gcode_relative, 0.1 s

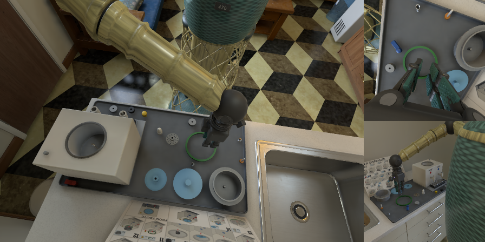R 658 75 117, 0 -1 -100, 99 11 -1, 21. Base. Camera 919 -3 708, -46 -6 -88, -24 97 6

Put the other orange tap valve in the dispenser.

G91 G1 X1.4 Y23.8 Z-5.3
